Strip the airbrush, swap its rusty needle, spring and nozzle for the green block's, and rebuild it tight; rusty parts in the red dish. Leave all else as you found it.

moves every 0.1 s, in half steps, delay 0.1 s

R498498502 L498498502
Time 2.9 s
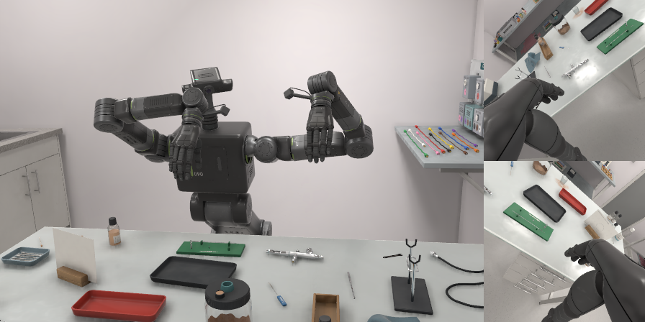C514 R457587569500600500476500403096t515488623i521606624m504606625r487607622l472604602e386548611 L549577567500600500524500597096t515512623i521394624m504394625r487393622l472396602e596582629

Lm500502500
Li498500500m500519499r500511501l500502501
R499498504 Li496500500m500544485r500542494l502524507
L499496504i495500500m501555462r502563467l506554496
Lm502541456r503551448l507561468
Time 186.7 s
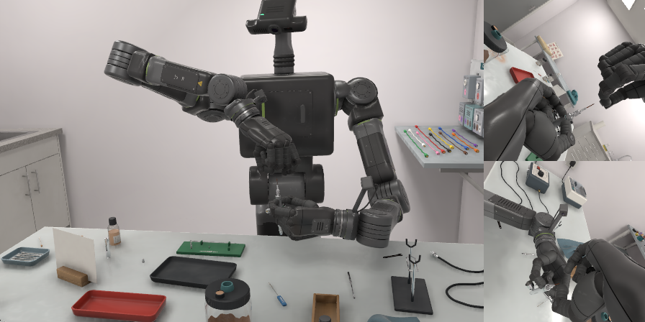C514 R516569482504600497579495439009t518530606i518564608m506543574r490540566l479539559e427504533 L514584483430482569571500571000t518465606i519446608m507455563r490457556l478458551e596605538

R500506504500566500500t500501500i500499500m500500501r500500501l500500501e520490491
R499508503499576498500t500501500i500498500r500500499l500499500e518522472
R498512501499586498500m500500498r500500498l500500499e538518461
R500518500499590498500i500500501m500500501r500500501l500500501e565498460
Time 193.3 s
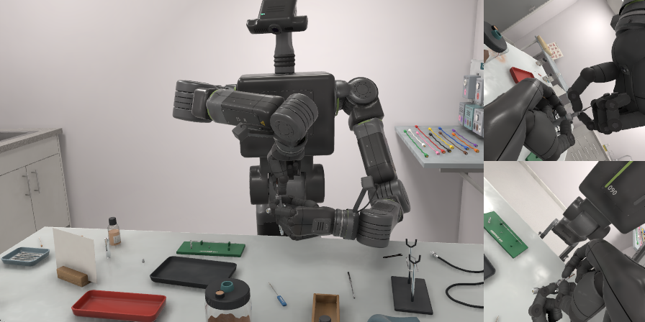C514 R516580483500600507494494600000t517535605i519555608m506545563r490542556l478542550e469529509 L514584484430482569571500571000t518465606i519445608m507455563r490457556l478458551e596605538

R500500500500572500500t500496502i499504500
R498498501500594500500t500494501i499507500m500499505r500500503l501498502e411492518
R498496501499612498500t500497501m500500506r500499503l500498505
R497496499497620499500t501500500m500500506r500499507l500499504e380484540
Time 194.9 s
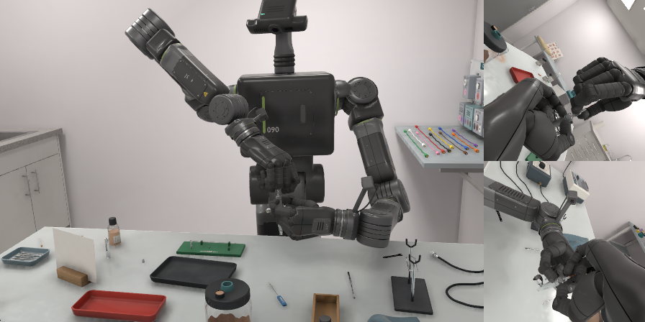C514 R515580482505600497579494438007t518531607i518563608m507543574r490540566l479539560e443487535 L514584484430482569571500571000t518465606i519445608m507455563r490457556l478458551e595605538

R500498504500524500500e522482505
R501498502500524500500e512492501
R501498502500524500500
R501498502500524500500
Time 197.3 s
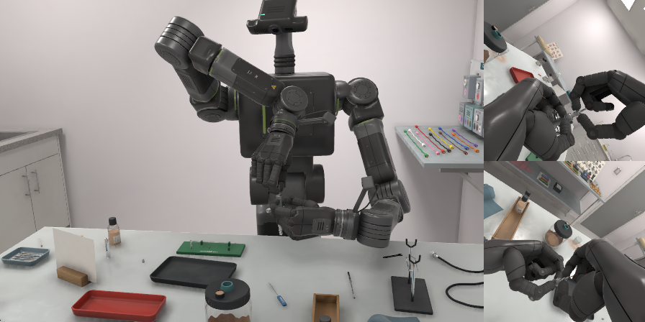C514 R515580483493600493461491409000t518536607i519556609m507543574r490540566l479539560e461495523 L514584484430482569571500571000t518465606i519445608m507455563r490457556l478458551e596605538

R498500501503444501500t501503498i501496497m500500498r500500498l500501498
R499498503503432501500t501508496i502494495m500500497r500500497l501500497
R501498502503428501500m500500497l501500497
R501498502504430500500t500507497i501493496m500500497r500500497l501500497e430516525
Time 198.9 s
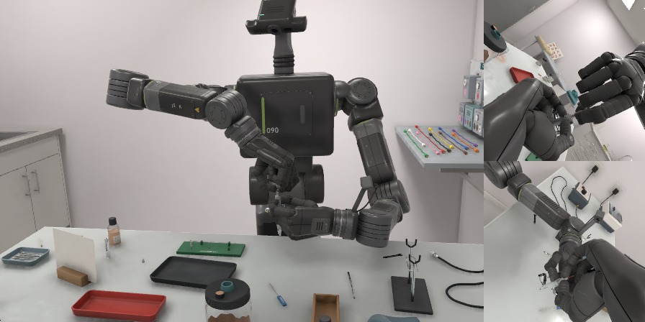C514 R516580482501600498599499486000t517537606i520554608m507544563r490542557l478541551e427523526 L514584484430482569570500571000t517465606i519445608m507455563r490457556l478458551e596605538

R504500505503426501500
R502498505503426501500
R502500505503426501500
R502498504503428501500e569512467
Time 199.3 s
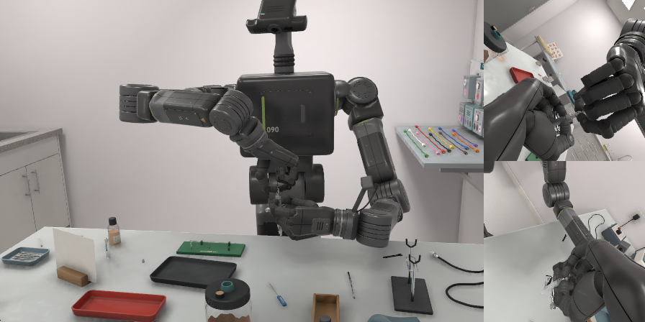C514 R516580482501600501592499538000t517537606i520554608m507545562r490543556l478542551e436530519 L514584484430482569571500571000t517465606i519445608m507455563r490457556l478458551e596605538

R500498504503428501500
R500498504503428503500
R501500506503428503500e578494478
R500500504503428503500
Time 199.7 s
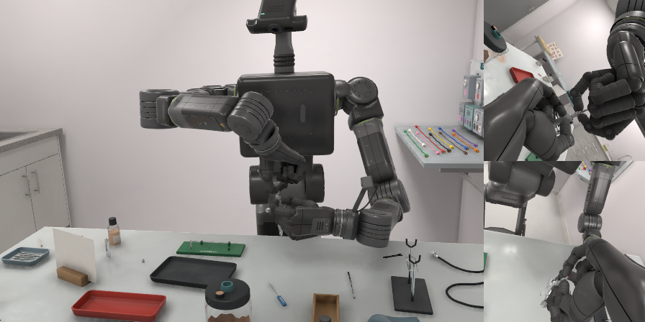C514 R517580483500600504561497579000t517537606i520554608m507545562r490543556l478542551e450533512 L514584484430482569571500571000t517465606i519445608m507455563r490457556l478458551e595605538

R500498504503428501500e575494486
R498498505503430501500
R498498505501438502500e558486494
R498500505501450502500e549472498
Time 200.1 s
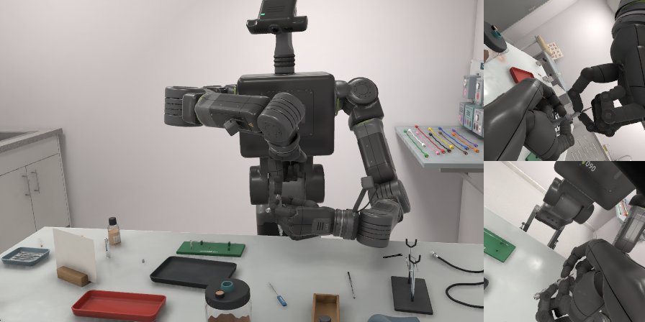C514 R517580483497600505515496599000t517536606i520554608m507545562r490543556l478542551e465531510 L514584484430482569571500571000t517465606i519445608m507455563r490457556l478458551e596605538

R497498503501470502500
hold
R499498503500498500500t503506497e505492502
R498500501e503496501
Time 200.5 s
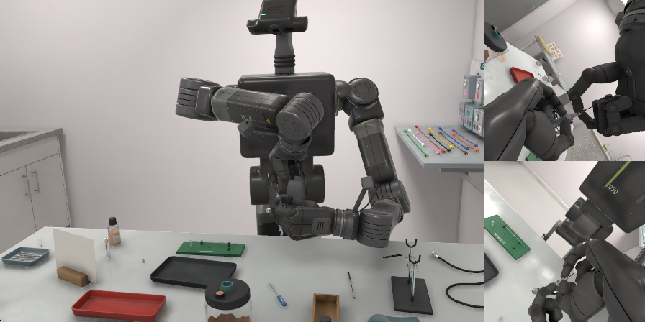C514 R516580484495600505490495599000t517536606i520554608m507545562r490543556l478542551e471528510 L514584484430482569571500571000t517465606i519445608m507455563r490457556l478458551e596605538

hold
hold
R499500503504502500500t501504498i500495497e509498500
R499500503506506499500t500501500i500499500e512490501
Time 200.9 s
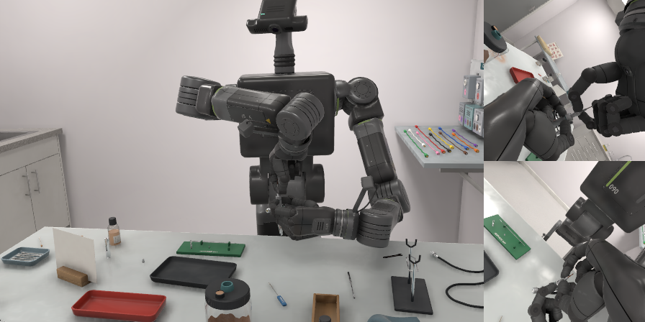C514 R516580483495600505490495599000t518536606i520553608m507545562r490543556l478542551e472527510 L514584484430482569571500571000t517465606i519445608m507455563r490457556l478458551e596605538

R498498501504518500500t500499500i500501500
R498498501500534500500t500498500i500502500
R498500501496558500500t500497500i500502499
R498500501496578500500t500497501i500503500e429492508 Lt503480488
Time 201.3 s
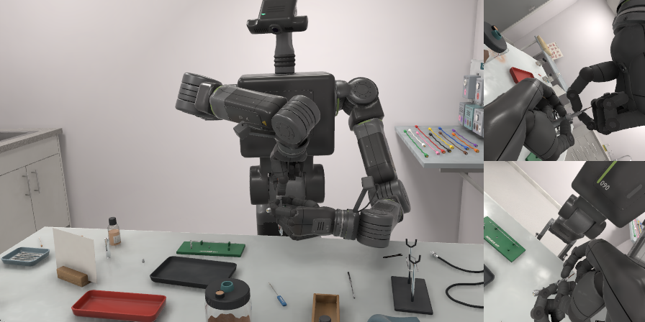C514 R517580483495600508503492600001t518535606i520555608m507545562r490543556l478542551e471526510 L514584484430482569571500571000t517465606i519445608m507455563r490457556l478458551e596605538

R498498501495598502500t500496500i499507500m500499503r500498502l500499502e404500514
R498496501495614502500t500499500m500498507r500497504l501498503
R497496499494620501500i498504500m500498508r500498507l501498506e372510537
R497496499493622499500m500499507l500499503
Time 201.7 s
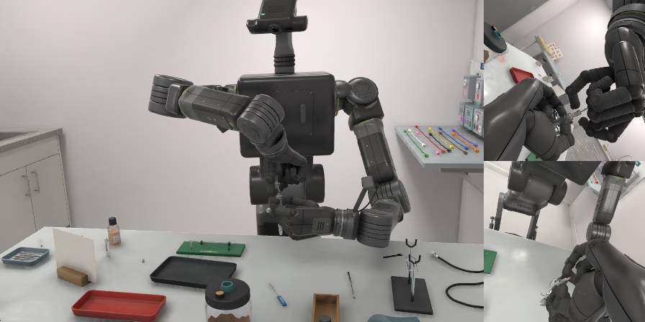C514 R516580483498600506564497577007t518531606i520561608m507544565r490541558l478541553e452525513 L514584483430482569571500571000t517465606i519445608m507455563r490457556l478458551e596605538

R500496500494618501500m500500505r500500503e402468555
R501494502494616501500r500500502l500500502e429432558
R501496502494602501500r500500502
R502496504493584499500
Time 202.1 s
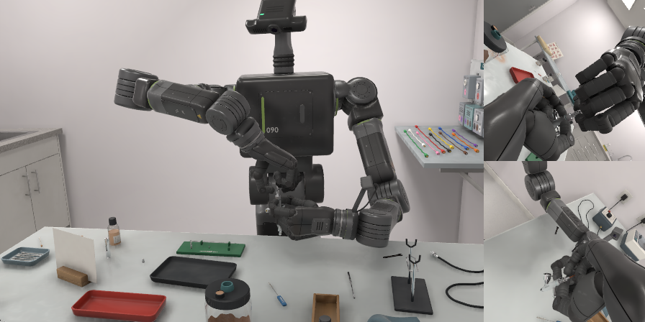C514 R516580482500600503600500503006t518531606i518562608m507543573r490541563l478540556e432519523 L514584484430482569571500571000t517465606i519445608m507455563r490457556l478458551e596605538

R503496501494574501500r500500502l500500502e524398533
R503496501496564502500m499500501
R501496502498548501500
R502498504498536501500l501500501
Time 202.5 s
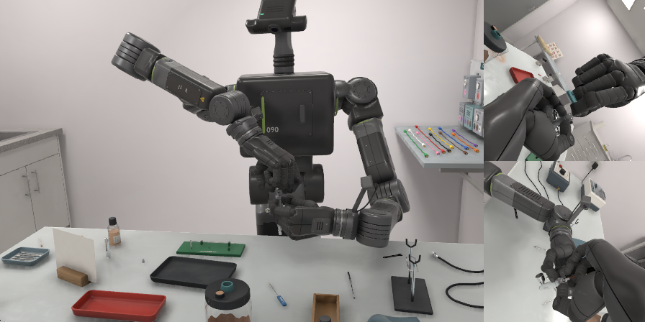C514 R516580482500600499587500450006t518532606i518562608m506543574r490541566l478540559e434499531 L514584484430482569571500571000t517465606i519445608m507455563r490457556l478458551e595605538

R501498502498532501500
R499498503498534501500e587426527
R500498504498534501500e566450521
R500498504498534501500e533478510
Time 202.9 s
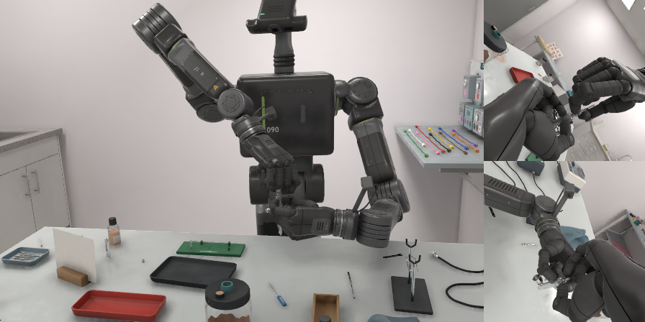C514 R515580482499600498572499430006t518532606i518562608m506543574r490541566l479539560e449484536 L514584484430482569571500571000t517465606i519445608m507455563r490457556l478458551e595605538

R499498503498540501500e498506495
R498498501498560501500
R498496501496580500500
R501496502494592501500e544510476
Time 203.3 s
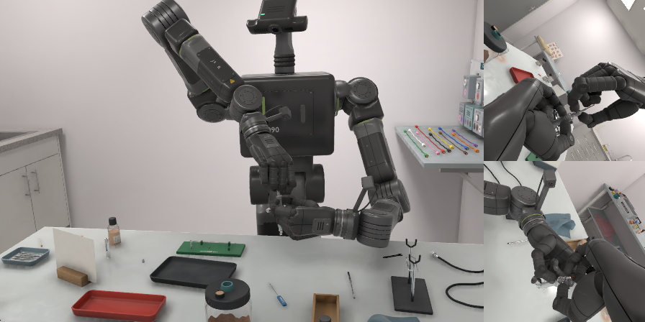C514 R515580482497600497547499412006t518532606i518562608m506543574r490541566l479540560e452482536 L514584484430482569571500571000t517465606i519445608m507455563r490457556l478458551e595605538

R503498503495602502500e541536453
R502498505495600502500e532558440
R501500506496584502500e528560446
R498500505498560501500e522546462
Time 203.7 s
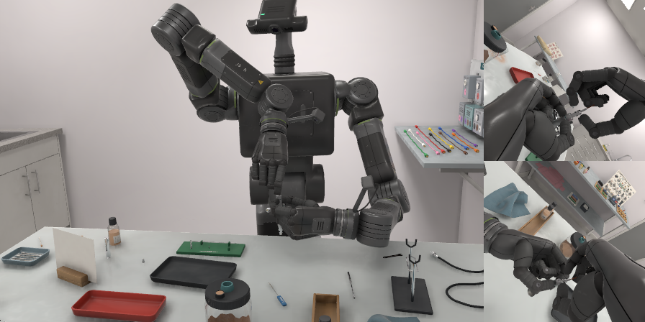C514 R515580482494600496481495402006t518532606i518562608m506543574r490541566l479540560e460489528 L514584484430482569571500571000t517465606i519445608m507455563r490457556l478458551e596605538

R498500505501530502500
hold
hold
R499498503500500500500
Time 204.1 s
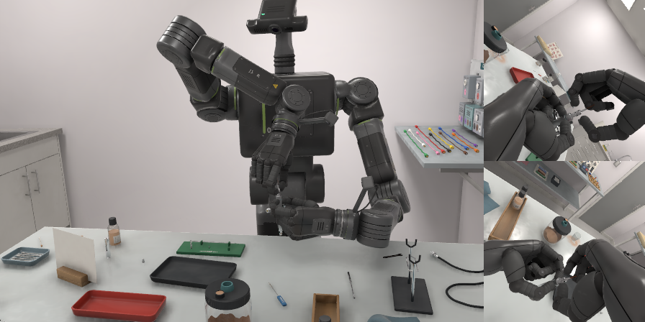C514 R515580482492600497455494411006t518532606i518562608m506543574r490541566l479540560e463494523 L514584483430482569571500571000t517465606i519445608m507455563r490457556l478458551e596605538

Rt500501500i500499500
R499498503495498498500t500505500i500495500e492506497
R497498503491496495500e483512497
R497498503492494497500i500495500e481514496
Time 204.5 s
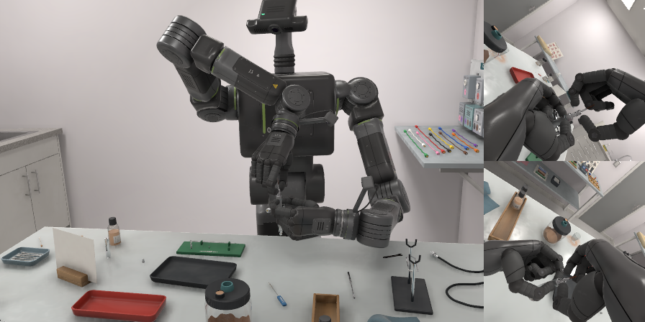C514 R515580482493600496455493411004t518533606i518561608m506543574r490541566l479540560e462495523 L514584484430482569571500571000t517465606i519445608m507455563r490457556l478458551e596605538

R499498503497492499500i501495500
R501498502500482500500t500496500i501495500e475512498
R501498502500468500500i501495500
R498498501501452502500t500501499i500498498m500501500l500500499
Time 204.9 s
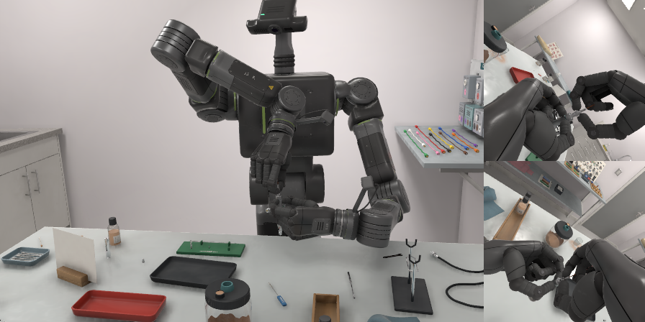C514 R515580482494600492462491408000t517535606i519556608m506543574r490541566l479540560e458497522 L514584484430482569571500571000t517465606i519445608m507455563r490457556l478458551e596605538

R498498501503438501500t500506498i500496497m500500497r500500497l500500498e436506518
R499498503503430501500t501508497i501494495l500500497
R501498502503428501500m500500497r500500497
R501498502503428501500t501507497i502493496m500500497r500500497l501500498e434512525
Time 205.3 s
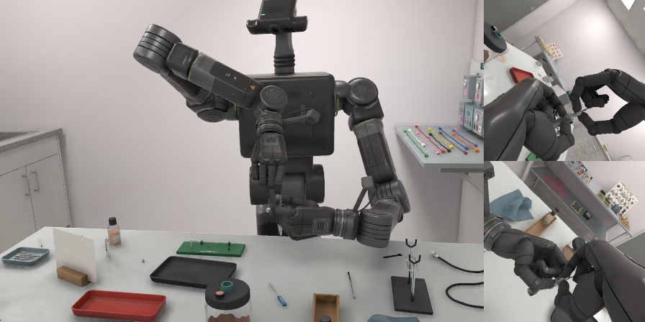C514 R515580482497600492502492400000t517536605i519554607m506543572r490541564l479540558e446499525 L514584484430482569571500571000t517465606i519446608m507455563r490457556l478458551e596605538

R501498502503428501500t501506498m500500497r500500497l501501498
R502498504503428501500m500500497r500500497l501501498
R503500503503428501500m501500497r500500497l500500498e466508517
R503500503503432501500m501500497l500500498
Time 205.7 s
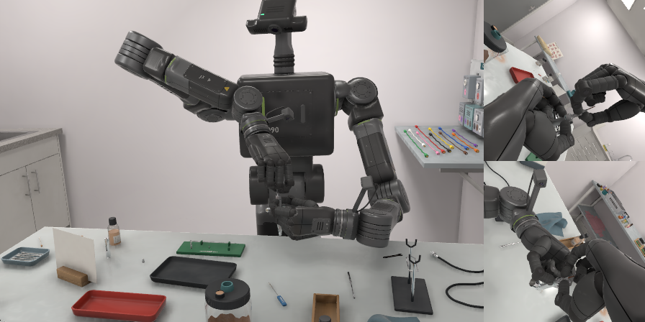C514 R515580482499600493551495414000t517537605i521554608m506543568r490541561l479540555e434502530 L514584484430482569571500571000t517465606i519446608m507455563r490457556l478458551e596605538

R503498501502440499500m500500497r500501497l500500498e477526502
R503498501500440500500e465568489 Lt504479488i505520482
R503498501501438502500m500501498l500501498e463594481
R502500504501434502500i499493496m500501498r499501499
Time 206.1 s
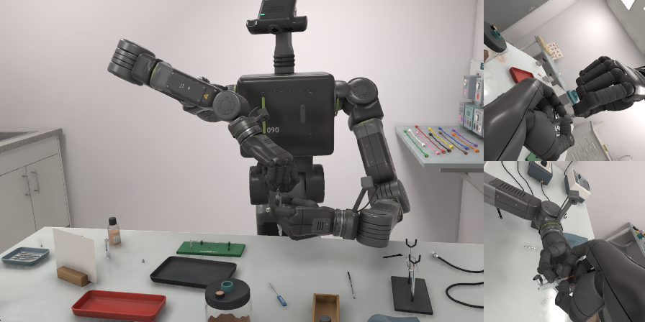C514 R516580482502600495584496445000t517537605i521554608m506543565r491541558l479540553e428508531 L514584484430482569570500571000t517465606i519446608m507455563r490457556l478458551e596605538

R502500505503430501500t502503499i499495498r499501499
R502498505503428501500t502504499i500494497m500501499r499501499l500501499
R504498505503426501500t502505498r500501499
R504500505501428502500i501493496e538536468
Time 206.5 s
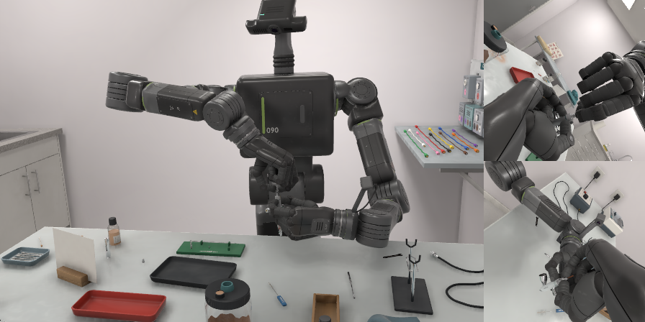C514 R516580482503600498600497491000t518536606i519554608m506545563r490542556l478542551e427524526 L514584484430482569570500571000t517465606i519446608m507455563r490457556l478458551e596605538

R504500505501428502500t501506497i501492495
R502500505501428502500t501507497
R502500504501428502500e565514464
R500500504502428504500
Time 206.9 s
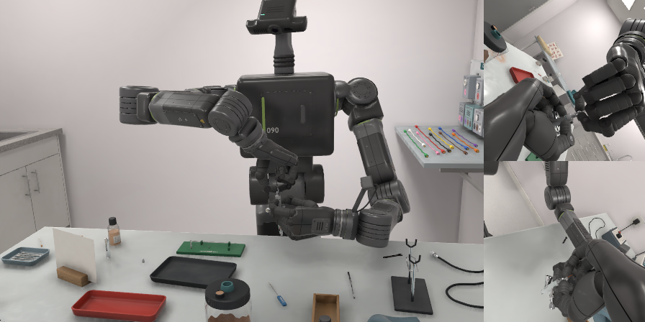C514 R516580482503600501588497547000t518537606i520554608m506545563r490543556l478542551e439532517 L514584484430482569571500571000t517465606i519446608m507455563r490457556l478458551e596605538

R500500504502428504500
R501500506503426503500t501505498i500493496e576502475
R501500506503428501500t502506497i501492495e576488479
R500500504501430502500t502507497i501492495
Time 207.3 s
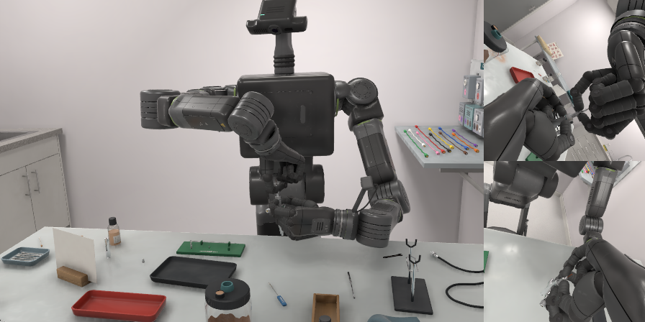C514 R516580483501600503558497581000t517537606i520554608m506545563r490543556l478542551e451533512 L514584484430482569571500571000t518465606i519446608m507455563r490457556l478458551e596605538

R498500505502428504500
R497498503502430504500
R499500503501442502500e553490496
R497500503501456502500e539476500
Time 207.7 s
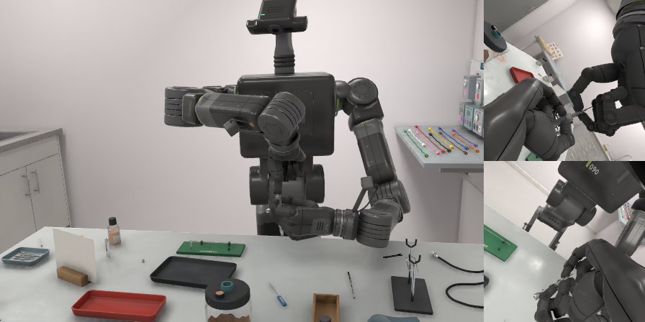C514 R516580483498600505511496599000t518536606i520554608m506545563r490543556l478542551e465532510 L514584484430482569571500571000t518465606i519445608m507455563r490457556l478458551e596605538

R497498503499476503500
R497500503498492501500
hold
hold
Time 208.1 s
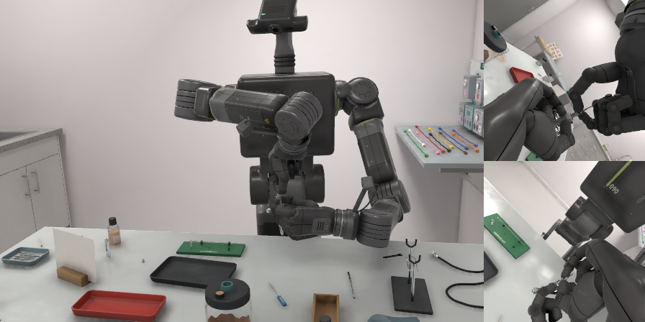C514 R516580484496600504490496599000t518536606i520554608m506545563r490543556l478542551e470528509 L514584484430482569571500571000t518465606i519445608m507455563r490457556l478458551e596605538

Rt502507497
R499500503503502501500t501503499i500496498e509492500
R499500503504506500500t500499500i500500501e511490500
R500500500504520500500i500501500
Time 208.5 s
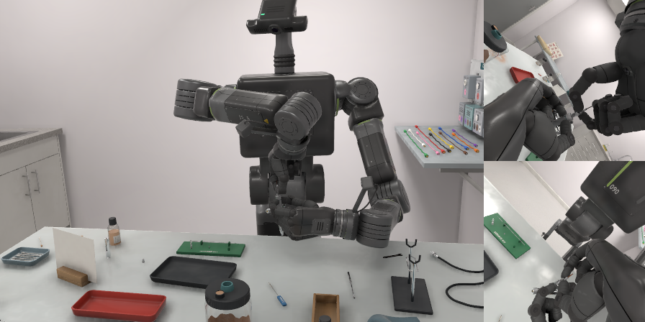C514 R516580483496600505490495599000t518536606i519554608m506545563r490543556l478542551e471528510 L514584484430482569571500571000t518465606i519445608m507455563r490457556l478458551e596605538

R500500500502536499500t500498500i500502500
R498500501498558501500t500498500i500503499e453500503
R496500502496578500500t500496501i500504500
R497498499496600500500t500495501i499507500m500499505r500498503l500499501e400488521
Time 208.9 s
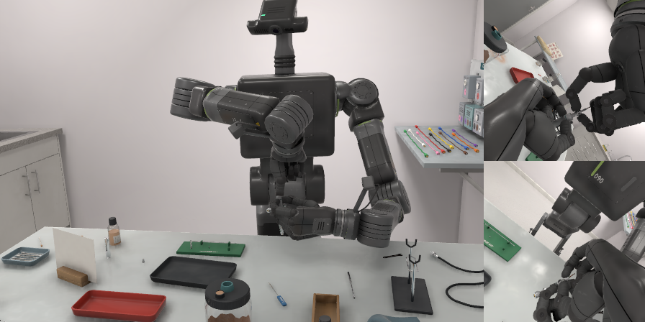C514 R517580483497600507515494599002t517534606i519556608m506545563r490543556l478542551e467527510 L514584483430482569571500571000t518465606i519445608m507455563r490457556l478458551e596605538

R498498501496614500500t500497500m500498507r500498506l501498505e383498528
R498494501496620500500t501500500m500498507r500499505l500498504
R498494501495622498500t500502500m500500506r500500503l501498506
R499496498495620498500m500500505r500500502e403464556
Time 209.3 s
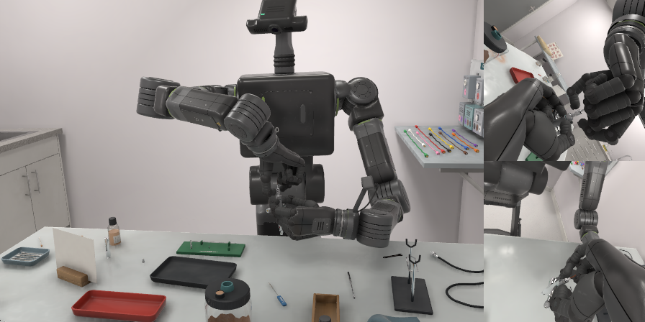C514 R516580483500600505579497561008t518530606i518562608m506543569r490541561l479540555e444526515 L514584483430482569571500571000t518465606i519445608m507455563r490457556l478458551e596605538

R500496500496616500500r500500502l501499504
R501496502496602500500r500500502l500500502e461422550
R502496504495586498500r500500502
R503496501496574500500r500500502e527390536
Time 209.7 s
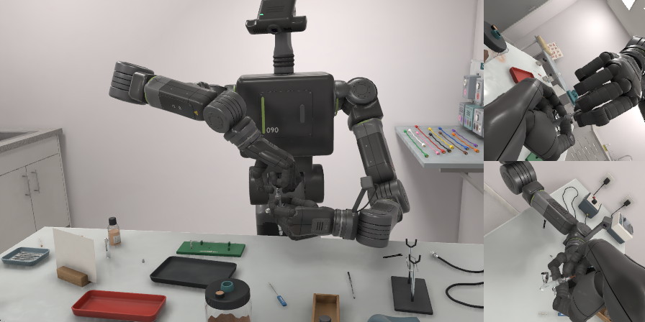C514 R516580482502600501599498485006t517531606i518563608m506543574r490541563l479539559e429515526 L514584484430482569571500571000t518465606i519445608m507455563r490457556l478458551e596605538

R503496503497562499500
R501496502497546499500r500500502
R502498504500534500500r500499501
R501498502500530500500
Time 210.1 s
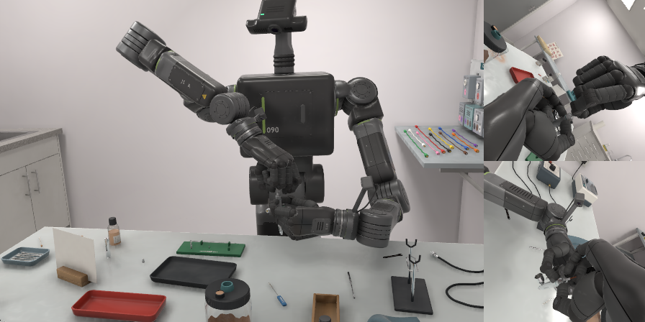C514 R516580482502600497583497444006t517532606i518563608m506543574r490541565l479539559e437494533 L514584484430482569571500571000t518465606i519445608m507455563r490457556l478458551e596605538

R499498503498530501500e571440521
R499496503498530501500e543466514
R500498504500530500500e512492503
R499498503500530500500
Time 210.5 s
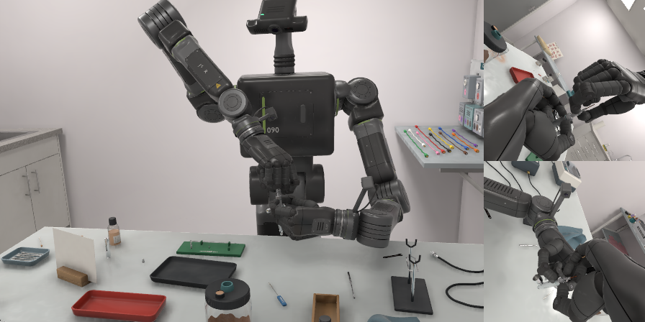C514 R515580482501600496570497428006t517532606i518563608m506543574r490540566l479539559e450482537 L514584484430482569571500571000t518465606i519445608m507455563r490457556l478458551e595605538

R498500501498542501500e483522486
R500496500496564502500
R501496502496584500500e538502481
R502496504496600500500e568498476
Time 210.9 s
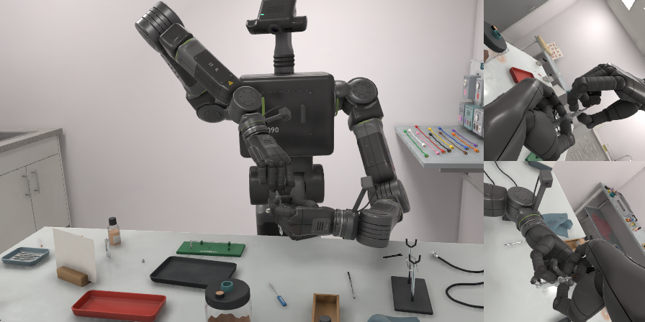C514 R515580482499600496544497410006t517532606i518563608m506543574r490540566l479539559e449485535 L514584483430482569571500571000t518465606i519445608m507455563r490457556l478458551e596605538

R502498504496608500500e562528457
R502500505496600502500e544552446
R498500505498576501500e531556451
R498500505501548502500e519534470
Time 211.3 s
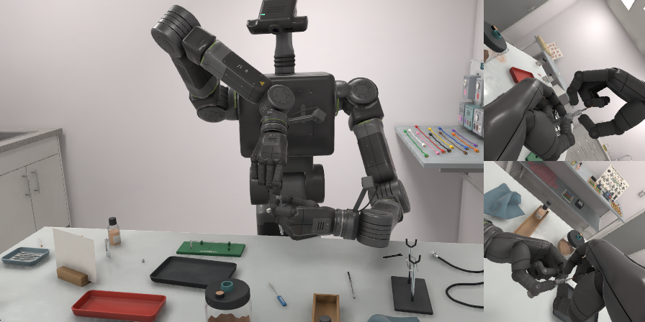C514 R515580482496600494475493403006t517532606i518563608m506543574r490540566l479539559e460489527 L514584484430482569571500571000t518465606i519445608m507455563r490457556l478458551e596605538

R498498505501520502500
R498498505
hold
hold
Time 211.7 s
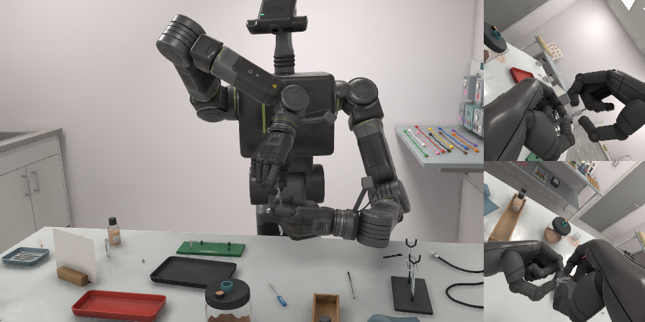C514 R515580483494600495455493411006t517532606i518563608m506543574r490540566l479539559e463494523 L514584483430482569571500571000t518465606i519445608m507455563r490457556l478458551e596605538

R498498501497498497500t500504500i500496500e488510497
R498498501496496495500t500505500i500495500e480514494
R499498503497494497500i500495500e477516493
R499496503497490499500i500494500
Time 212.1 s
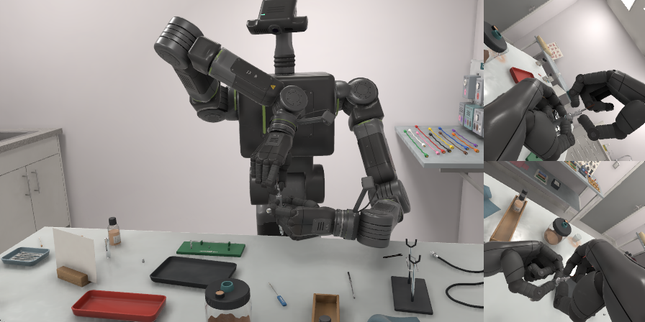C514 R515580482495600494456492411002t517535606i518560608m506543574r490540566l479539559e460495523 L514584483430482569571500571000t518465606i519445608m507455563r490457556l478458551e596605538

R499498503500478500500t500496500i501494500
R501496502500466500500t500496500i501494500
R501498502501448502500t500500499i500498498
R500498500501436502500t501505497i501497496m500500498r500501498l500500498
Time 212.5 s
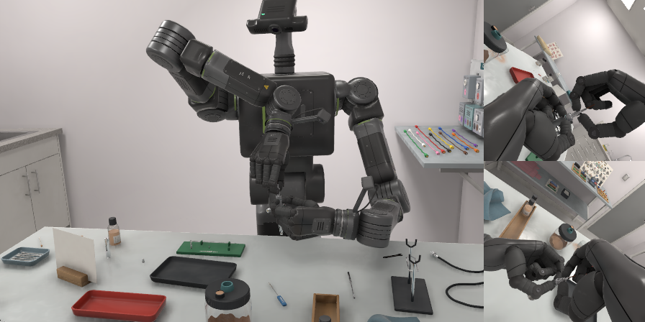C514 R515580482496600492469492405000t517533607i519554609m507543574r490540566l479539559e455497523 L514584484430482569571500571000t518465606i519446608m507455563r490457556l478458551e596605538

R498500501503428501500t501508496i501494495m500500497r500500497l501500497
R499498503502428499500m500500497r500500497e428514525
R501498502500428500500t500506498i501493497m500500497r500500497l501501497
R503498503501428502500m500500497r500500497
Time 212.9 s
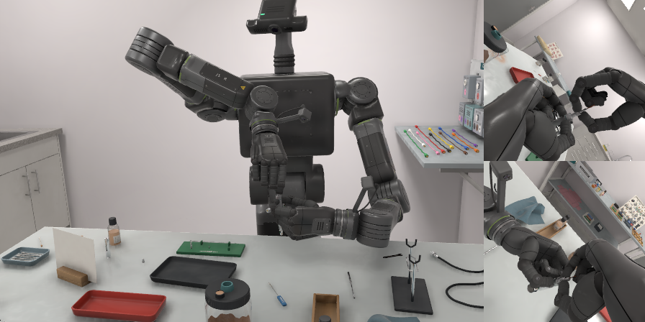C514 R515580482499600493518493402000t518536605i519554607m507543571r490540563l479539557e441500527 L514584484430482569571500571000t518465606i519446608m507455563r490457556l478458551e596605538

R503498503503428501500t501506498i502492496m500500497r500500497l500500498
R502500504503430501500m500500497r500500497l500500498
R501498502500434500500m500500497l500500498
R503498501500440500500m500500497r500501497l500501498
